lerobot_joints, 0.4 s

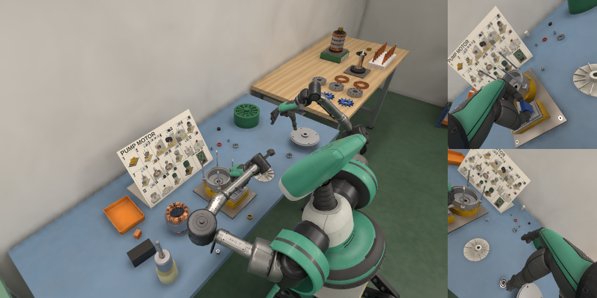R joints 86 75 -20 116 -92 103 -156, 468 -331 263, 0 -1 -100, 98 17 0, 95, tips 15 -9 124, 24 101 126, 6 102 126, -10 40 66, -21 39 60. L joints 117 23 -84 117 64 -96 90, 485 -34 109, 0 0 -100, -100 1 0, 8, tips 16 -31 124, 15 -62 125, 6 -45 63, -10 -43 56, -22 -42 51. Torso joints 110. Base. Camera -24 635 1056, 50 -56 -66, -76 -65 -3
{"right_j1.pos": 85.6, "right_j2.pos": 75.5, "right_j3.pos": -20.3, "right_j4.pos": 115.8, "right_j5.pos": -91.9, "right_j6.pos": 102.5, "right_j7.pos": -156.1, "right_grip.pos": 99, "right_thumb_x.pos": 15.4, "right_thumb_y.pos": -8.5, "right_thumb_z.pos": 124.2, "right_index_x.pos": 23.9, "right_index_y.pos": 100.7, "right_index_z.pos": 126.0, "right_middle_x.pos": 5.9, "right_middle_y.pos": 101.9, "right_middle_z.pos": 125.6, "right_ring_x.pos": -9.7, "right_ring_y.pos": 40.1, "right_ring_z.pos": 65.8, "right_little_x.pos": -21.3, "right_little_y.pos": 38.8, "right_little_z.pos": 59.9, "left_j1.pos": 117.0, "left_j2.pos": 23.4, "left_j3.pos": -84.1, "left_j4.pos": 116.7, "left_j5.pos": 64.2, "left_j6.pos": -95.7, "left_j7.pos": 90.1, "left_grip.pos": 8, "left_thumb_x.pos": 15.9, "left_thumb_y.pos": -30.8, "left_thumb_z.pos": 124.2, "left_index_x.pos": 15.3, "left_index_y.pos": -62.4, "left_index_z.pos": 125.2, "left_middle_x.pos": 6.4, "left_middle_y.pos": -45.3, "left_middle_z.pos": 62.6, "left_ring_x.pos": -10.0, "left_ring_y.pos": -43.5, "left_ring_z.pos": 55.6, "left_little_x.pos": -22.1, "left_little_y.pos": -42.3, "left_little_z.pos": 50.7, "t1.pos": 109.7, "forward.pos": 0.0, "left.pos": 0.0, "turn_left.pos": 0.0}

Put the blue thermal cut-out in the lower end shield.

{"right_j1.pos": 85.7, "right_j2.pos": 75.4, "right_j3.pos": -20.3, "right_j4.pos": 115.8, "right_j5.pos": -91.9, "right_j6.pos": 102.5, "right_j7.pos": -156.0, "right_grip.pos": 98, "right_thumb_x.pos": 15.2, "right_thumb_y.pos": -8.2, "right_thumb_z.pos": 124.5, "right_index_x.pos": 24.0, "right_index_y.pos": 101.7, "right_index_z.pos": 125.9, "right_middle_x.pos": 5.9, "right_middle_y.pos": 101.9, "right_middle_z.pos": 125.6, "right_ring_x.pos": -9.8, "right_ring_y.pos": 40.0, "right_ring_z.pos": 65.7, "right_little_x.pos": -21.1, "right_little_y.pos": 38.9, "right_little_z.pos": 60.0, "left_j1.pos": 116.5, "left_j2.pos": 24.0, "left_j3.pos": -84.0, "left_j4.pos": 117.0, "left_j5.pos": 64.0, "left_j6.pos": -95.3, "left_j7.pos": 90.7, "left_grip.pos": 0, "left_thumb_x.pos": 17.3, "left_thumb_y.pos": -45.0, "left_thumb_z.pos": 120.0, "left_index_x.pos": 17.4, "left_index_y.pos": -49.5, "left_index_z.pos": 121.1, "left_middle_x.pos": 6.4, "left_middle_y.pos": -44.5, "left_middle_z.pos": 63.1, "left_ring_x.pos": -10.1, "left_ring_y.pos": -43.7, "left_ring_z.pos": 55.5, "left_little_x.pos": -21.7, "left_little_y.pos": -42.3, "left_little_z.pos": 50.6, "t1.pos": 109.7, "forward.pos": 0.0, "left.pos": -0.1, "turn_left.pos": 0.0}
